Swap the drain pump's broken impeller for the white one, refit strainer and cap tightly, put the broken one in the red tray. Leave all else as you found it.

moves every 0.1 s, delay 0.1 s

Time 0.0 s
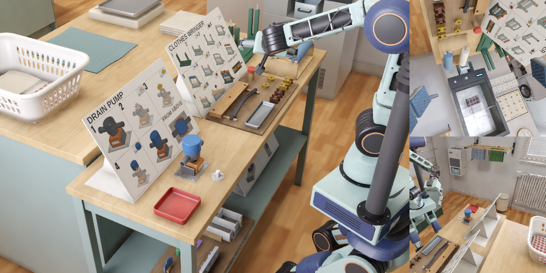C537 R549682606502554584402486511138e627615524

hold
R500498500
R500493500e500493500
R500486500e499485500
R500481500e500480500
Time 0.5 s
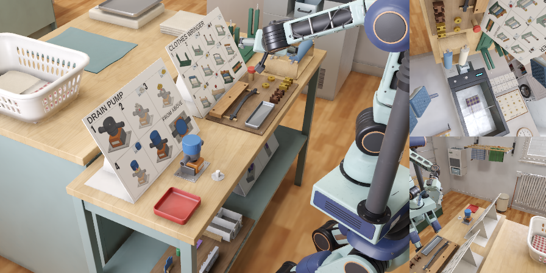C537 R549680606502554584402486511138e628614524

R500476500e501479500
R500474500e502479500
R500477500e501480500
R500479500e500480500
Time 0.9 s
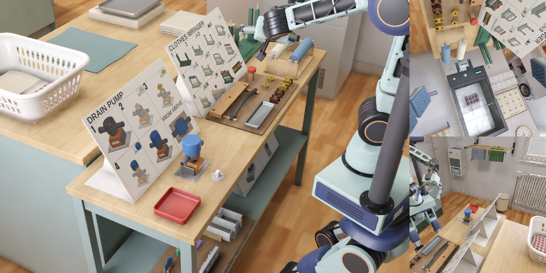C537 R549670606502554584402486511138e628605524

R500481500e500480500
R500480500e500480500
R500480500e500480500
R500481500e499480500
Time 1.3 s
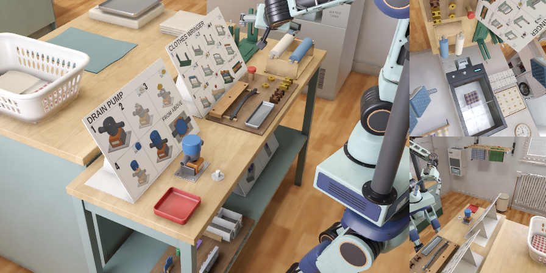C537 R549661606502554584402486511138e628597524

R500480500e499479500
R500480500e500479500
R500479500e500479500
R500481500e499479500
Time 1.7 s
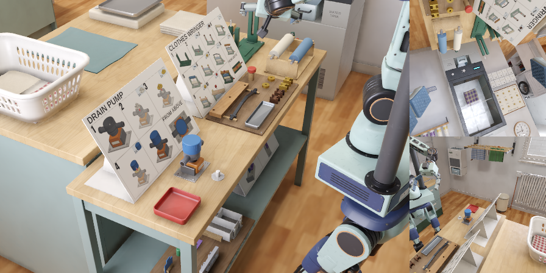C537 R549652606502554584402486511138e628588524

R500487500e497480500
Re498488501
R500499500
hold
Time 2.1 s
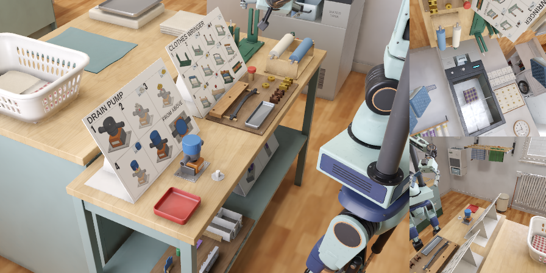C537 R549648606502554584402486511138e627580524

hold
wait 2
R500500500
R499501500499501502500
R499504499498503504500
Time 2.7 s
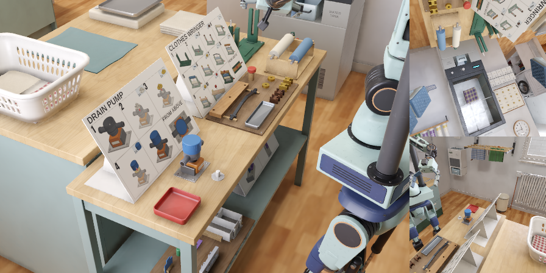C537 R549647606502554584402486511138e627580524

R498506498498505505500
R497508498497506507500
R496510497496508510500
R497513496496510512500
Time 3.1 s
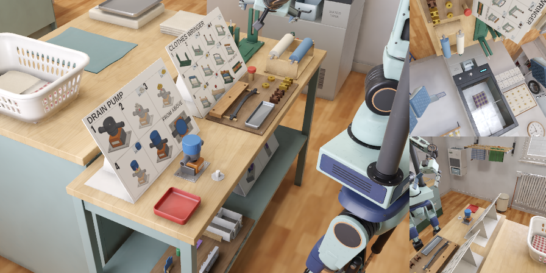C537 R548650606503558581405477520138e625580524

R495515495495512513500
R494516494494514515500
R493517493494516516500
R493520492493519517500
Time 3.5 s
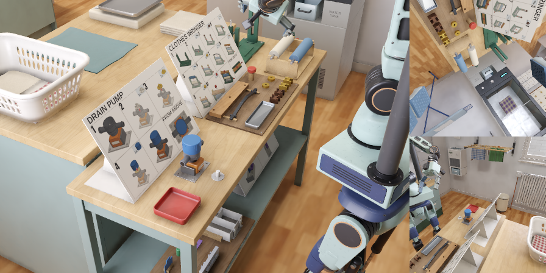C537 R546657603505565576418460540138e621580525

R492521491493521519500
R491521490493522519500
R491522488493525520500
R489523487494527520500
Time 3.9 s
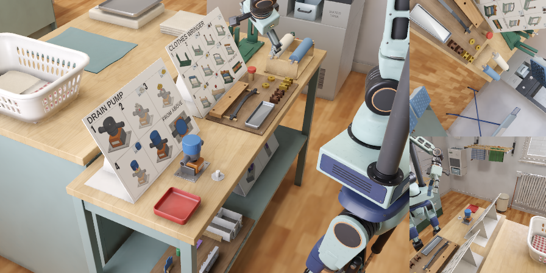C537 R542666599509574566449446567138e614580527

R489524486494529520500
R488524485494531520500e479504501
R487524484494534521500
R485523482495535520500
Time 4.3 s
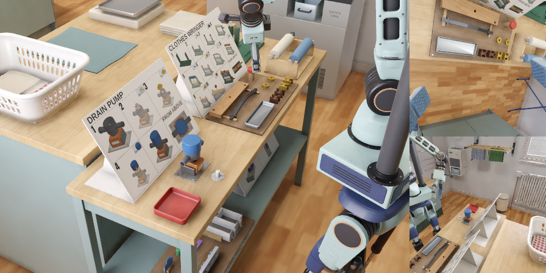C537 R537677593513583554502445584138e605581529

R486523484495537519500
R484524483495538519500
R483523483496538517500e477506498
R483522481497540516500
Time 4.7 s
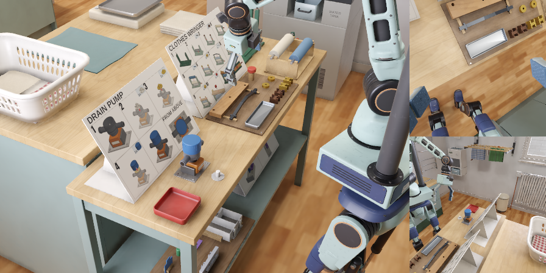C537 R531687585515591540560460569138e595584530

R481521481497541515500
R481521482498542515500
R481520483498541514500
R480519482498540512500
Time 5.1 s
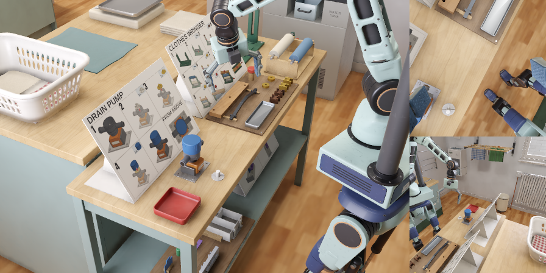C537 R522696577515595527596480519138e584587529

R480519483498541511500e478511493
R479518484499541510500
R479517484499539510500
R480517485499538509500
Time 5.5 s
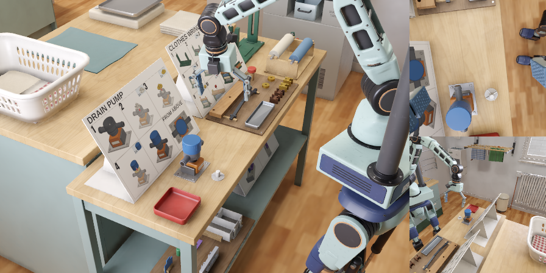C537 R513704570513598516591495459138e575592526

R480516487499537508500
R480514487499535507500
R480513488499534506500
R482513489499532506500
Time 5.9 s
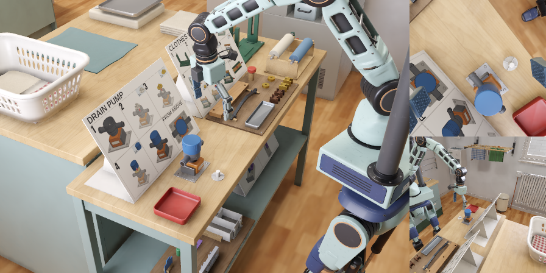C537 R505711564509599509556502417138e567597524

R483512490499530505500
R484511490499527505500
R484510491499525504500
R486509493499523503500
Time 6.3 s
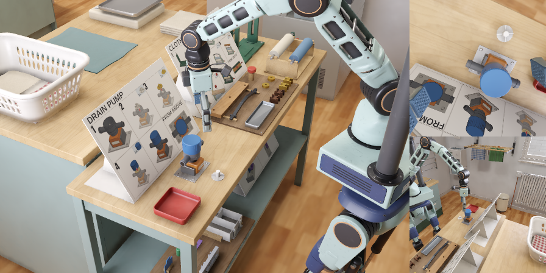C537 R497716559505600504515503401138e561602521

R487508493499521503500
R489506494499517503500
R491505495499515503500
R492504496499512502500
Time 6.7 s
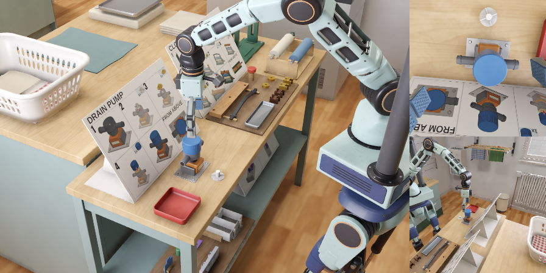C537 R492719556502600501484501401138e557606519

R494504497500509501500
R496503498500506501500
R498502498500504501500
hold
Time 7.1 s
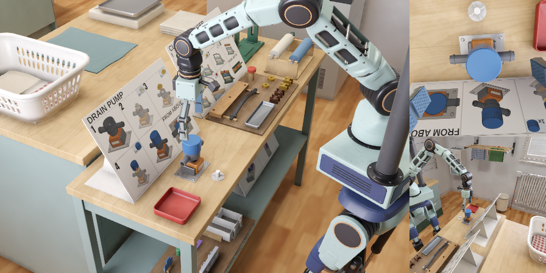C537 R489721555500600500472500404138e556607518

R500500500
hold
hold
R500507495500500500460
R499515491500500500460
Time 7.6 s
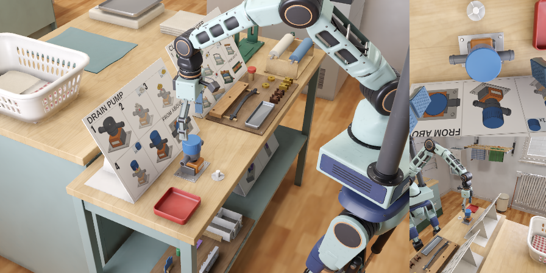C537 R489721555500600500471500404138e556607518

R499520493500500500460
R500521498500500500460
R500520501500500500460
R500516500500500500471
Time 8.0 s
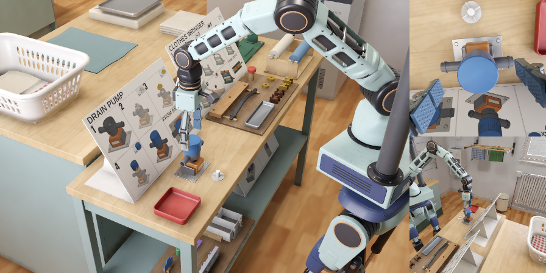C537 R489730553500600500471500404097e553610517

R500509500
R500503500
hold
hold
R500500500500500500460
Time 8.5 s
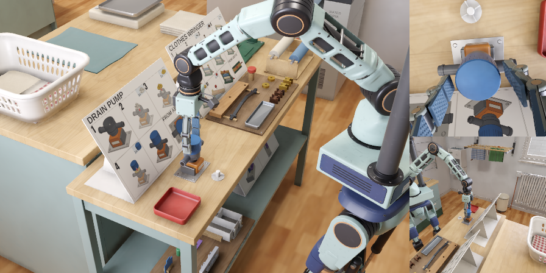C537 R489733553500600500471500404076e551613517

R501500500500500500460
R501500500500500500460
R500500500500499500460
R500500500500500500490
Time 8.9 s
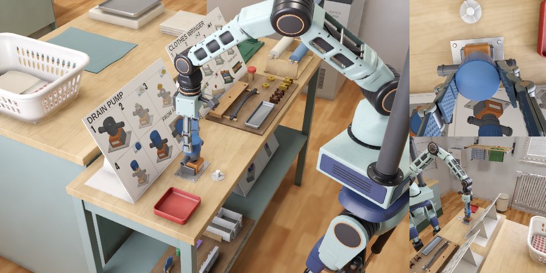C537 R489733552500600500471500404058e551612517

R500500500500500500490
R500500500500498500490
R500500500500486500500
R500500500500473500500
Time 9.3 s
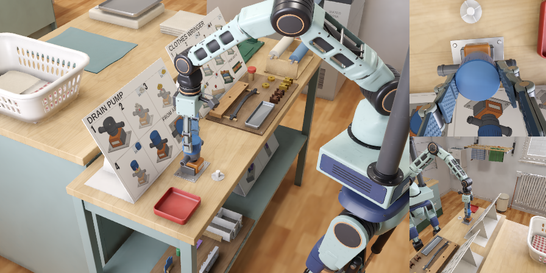C537 R489733552500600500472500404057e551612517

R500500500499460500500
R500500500499451500500
R500500500499448500500
R500500500499446500500
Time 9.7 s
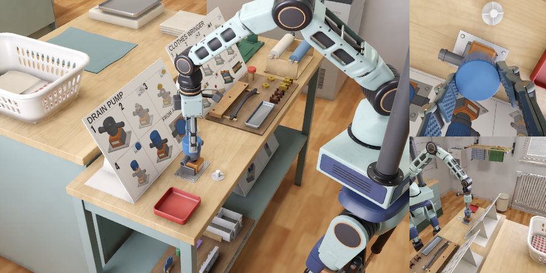C537 R489733553500600500526501404057e553610522

R500500500499446499500
R500500500499448499500
R500500500499447499500
R500500500499446499500
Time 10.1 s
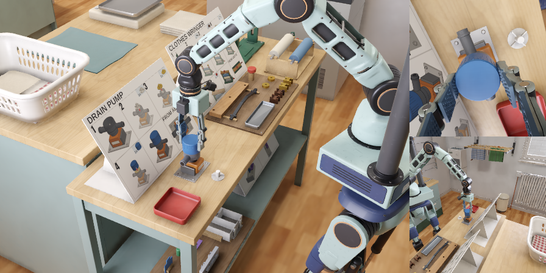C537 R489733553500600501588501452057e554609529

R500500500499447499500
R500500499499447499500
R500500499499447499500
R500500499499448499500
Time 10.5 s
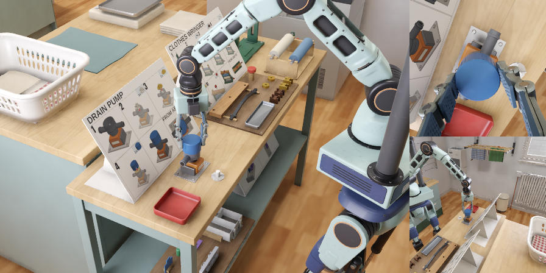C537 R489733553499600501595501531057e556608537

R500500499499448498500
R500500499500447498500
R500500499500447499500
R500500499500447499500
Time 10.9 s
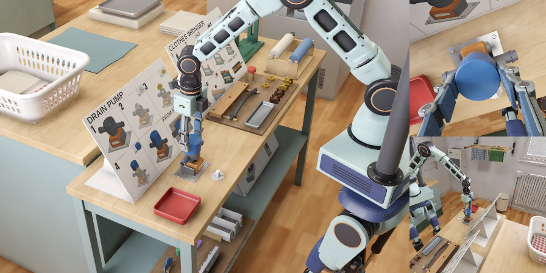C537 R489733553499600500545501590057e558608544

R500500499500447499500
R500500499500447499500
R500500499501447500500
R500500499500446500500
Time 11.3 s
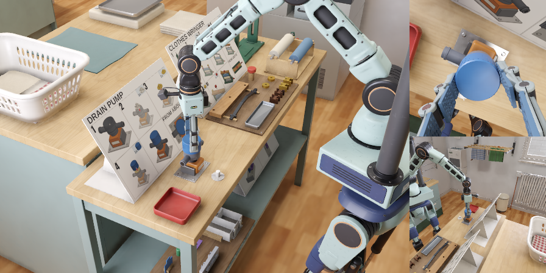C537 R489733553500600500468500595057e559609552

R500500499500447500500
R500500499500446500500
R500500499500446500500
R500500499500447500500
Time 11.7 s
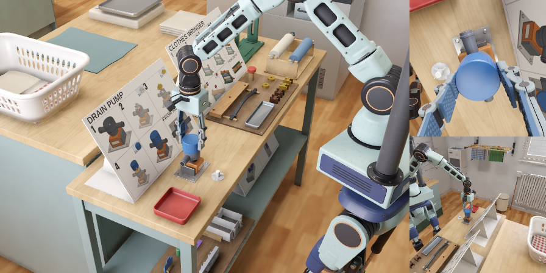C537 R489733553500600500409500542057e560612559

R500500499499448500500
R500500499499447500500
R500500499499447500500
R499500499499448500500
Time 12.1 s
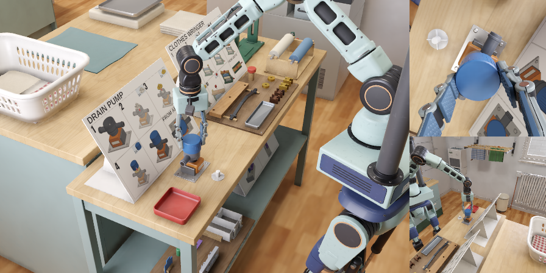C537 R489733553500600501407500463057e562615566

R499500499499448500500
R499500499499448500500
R499500499499456500500
R499500499499465500500
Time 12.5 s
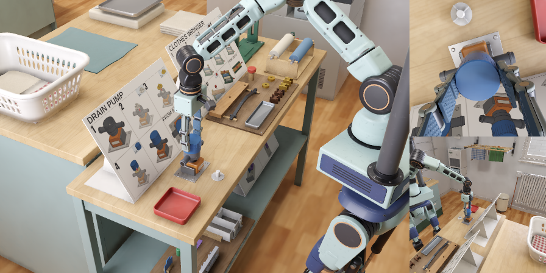C537 R489733553500600501460500409057e563619572

R499500498499480500500
hold
hold
R499500498499501500513
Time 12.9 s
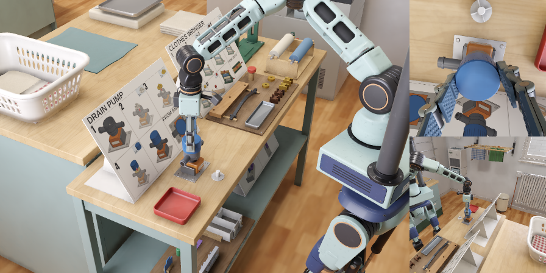C537 R490733553500600500492500400057e564621575

hold
hold
hold
R501500501500503499500
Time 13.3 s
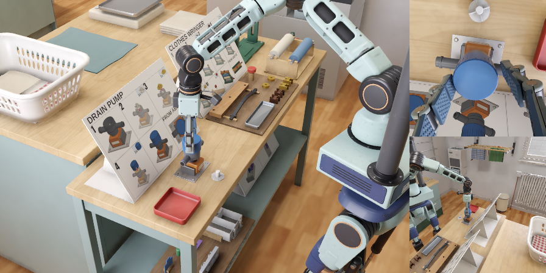C537 R489732552500600500492500400070e564621575

R500500501500514499500
R500500500500527500500
R500500500500539500500
R501500501501549500500
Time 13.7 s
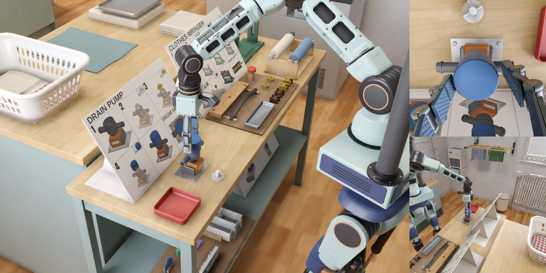C537 R489733552500600500472500404070e563620574

R500500500501552500500
R500500500500553500500e498491487
R500500500500552500500
R500500501500554500500
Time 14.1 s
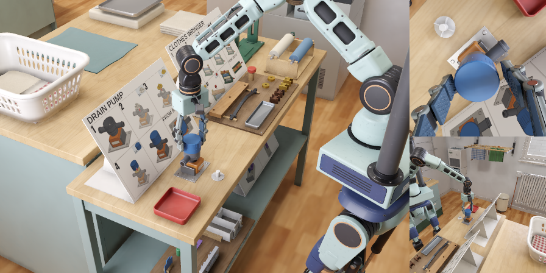C537 R489733552500600500413500450070e562615567

R500500500500553500500
R500500500501553500500
R500500500501553500500
R500500500500554500500
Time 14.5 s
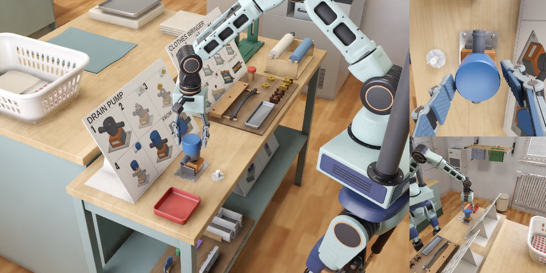C537 R489733553500600500404500527070e561612560

R500499500500553500500
R500500501500553500500
R500500500500553500500
R501500500500553500500
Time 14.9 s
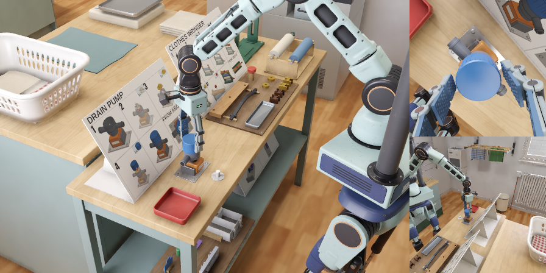C537 R489733553500600500453500588070e559609552

R501500500500554500500
R500500500500553500500
R499500500500552499500
R499500500500553499500
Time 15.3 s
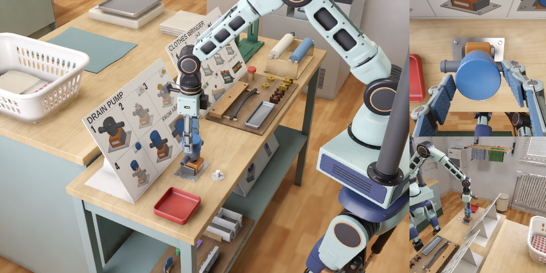C537 R489733552500600500531500595070e558608545

R500500500501553500500
R501499501501553500500
R501499500500552500500
R500500500500553500500
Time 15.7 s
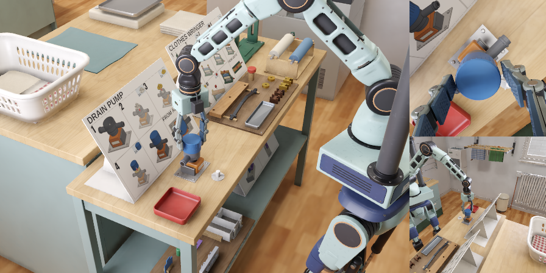C537 R489732552500600500590500544070e556608538

R500501500501552500500
R500501500501553500500
R500500500500553500500
R500500500500553500500
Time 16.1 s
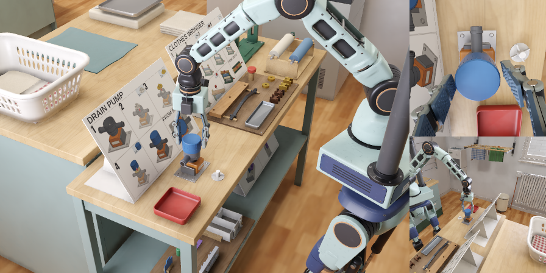C537 R489733552500600500594500466070e555608530

R500500500501552500500
R500500500501552500500
R500500500500553500500
R500500500500551500500
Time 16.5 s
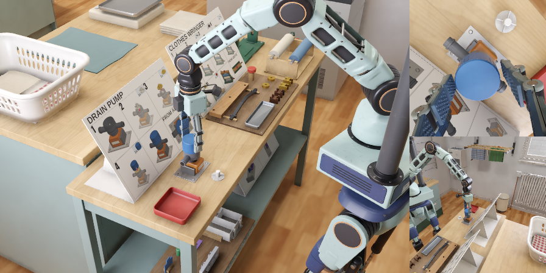C537 R489733552500600500541500409070e553610523

R500500500500544500500
R500500500501534500500
R500500501501519500500
R500500500500506500500
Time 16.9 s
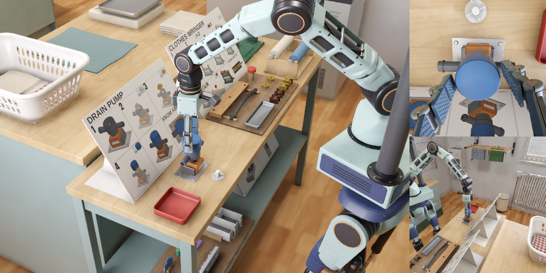C537 R489732553500600500476500403070e552612517

hold
hold
R500500500500500500460
R500500500500500500460
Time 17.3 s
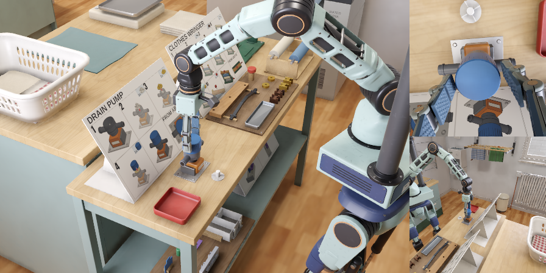C537 R489732553500600500471500404070e552612516

R500500500500500500460
R500500500500500500460
R500500500500500500490
R500500500500500500490
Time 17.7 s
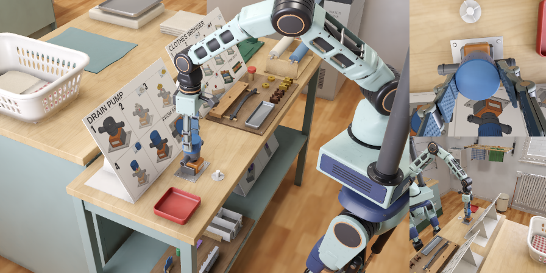C537 R489732552500600500471500404058e552612516

R500500500500492500490
R500500500500480500500
R500500500500466500500
R501500500500455500500
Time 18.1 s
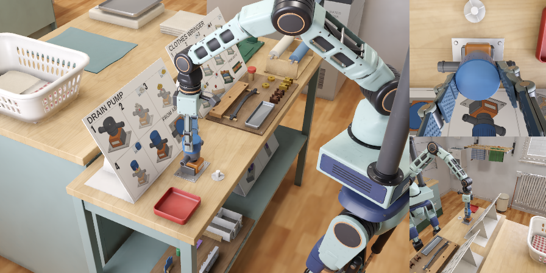C537 R489732552500600500485500401058e552612518

R501500500500448500500
R501500500500447500500
R501500500500447500500
R501500500500448499500
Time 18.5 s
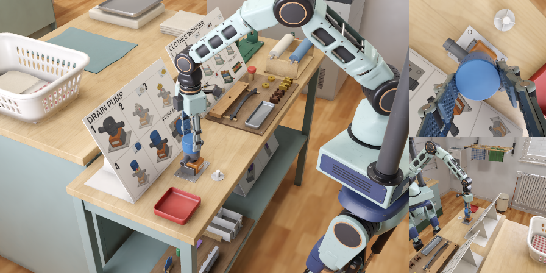C537 R489732553500600500555500416058e554609524

R500500500500447499500
R501500500500446500500
R501500500499448500500
R500500500499447499500
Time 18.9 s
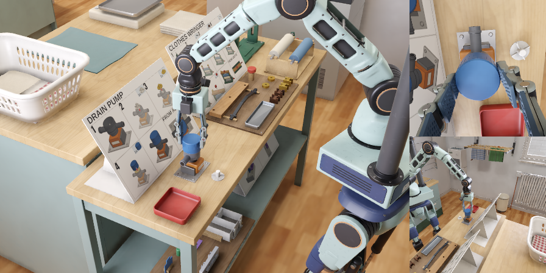C537 R489732553500600501598501481058e555608531

R500500500499447499500
R500500500499447499500
R500500500500447499500
R500500500500446499500
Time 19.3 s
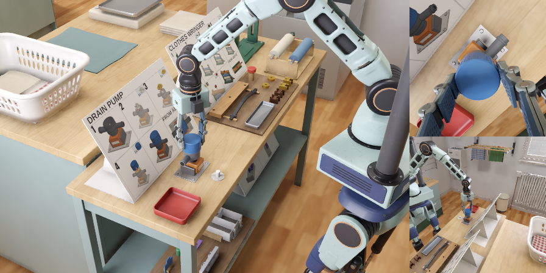C537 R489732553500600500583500556058e557607539

R500500500500448499500
R500500500500447499500
R500500500500446499500
R500500500500446500500e504504520
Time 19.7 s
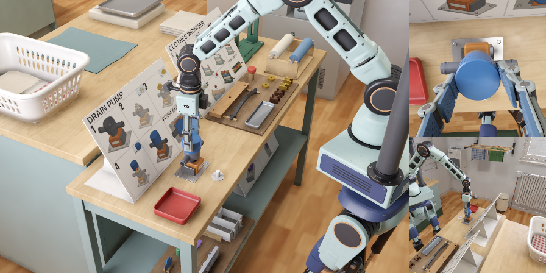C537 R489732553500600500517500599058e558608546

R500500500500447500500
R500500500500447500500
R500500500500448500500
R500500500500448500500
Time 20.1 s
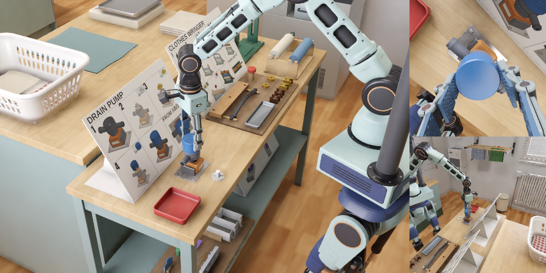C537 R489732553500600500440500580058e560609554

R500499500500447500500
R500499500500447500500
R500498500500447500500
R500498500499447500500
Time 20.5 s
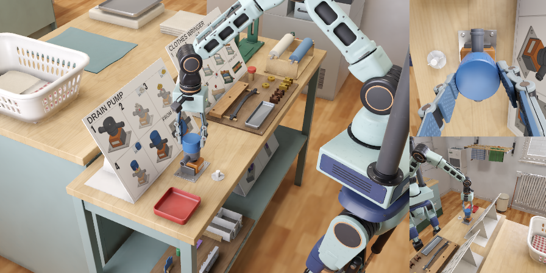C537 R489732553500600500401500513058e562612561

R500498500499447500500
R500497500500446500500
R500497500500446500500
R500496500500446500500
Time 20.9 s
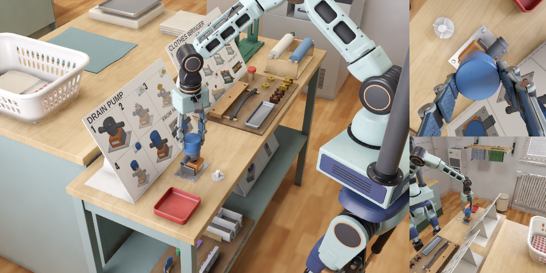C537 R489732553500600500421500438058e563615568

R500496500500452500500
R500496500500461500500
R501500500500474499500
R501501499500488499500
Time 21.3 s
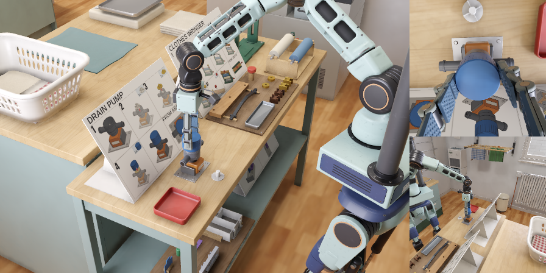C537 R489730553499600500481500402058e564619574

R500500499500497500500
hold
hold
R500494500
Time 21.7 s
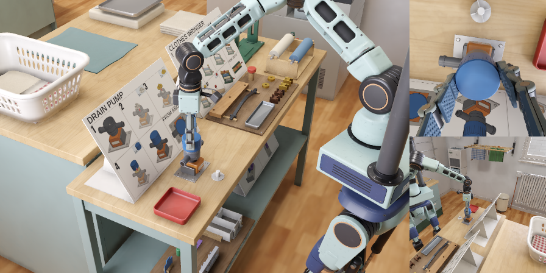C537 R489730553500600500492500400058e564620575

R501486501500502500500
R504478506500510500500
R508475511500520500500
R512481519500534500500
